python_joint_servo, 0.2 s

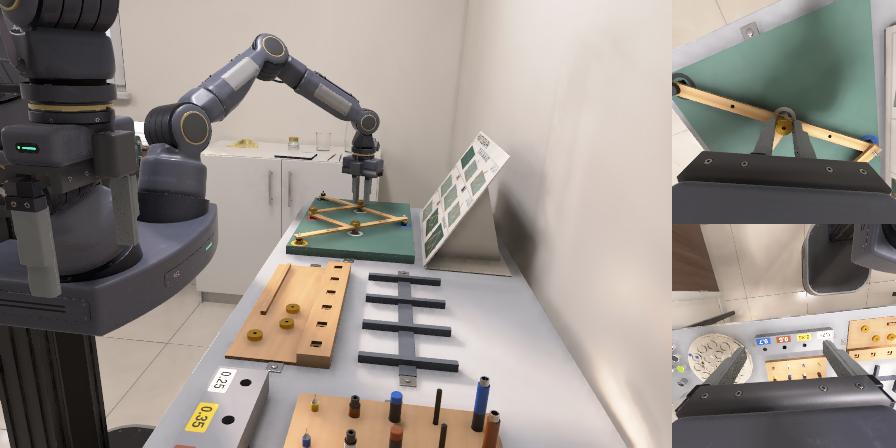R joints 16 -10 -15 113 -21 67 -25, 268 -420 256, 0 0 -100, 0 100 0, 110. L joints 60 44 30 73 -42 60 -133, 437 566 60, 0 0 -100, 92 -40 0, 24. Torso joints 531. Base. Camera 543 -799 430, -12 94 -31, 99 14 4
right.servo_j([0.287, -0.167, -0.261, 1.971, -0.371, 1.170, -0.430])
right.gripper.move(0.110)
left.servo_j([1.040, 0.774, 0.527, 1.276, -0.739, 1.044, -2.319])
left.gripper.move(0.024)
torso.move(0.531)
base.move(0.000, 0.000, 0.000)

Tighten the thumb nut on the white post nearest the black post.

left.servo_j([1.056, 0.781, 0.560, 1.277, -0.771, 1.055, -2.524])
left.gripper.move(0.039)
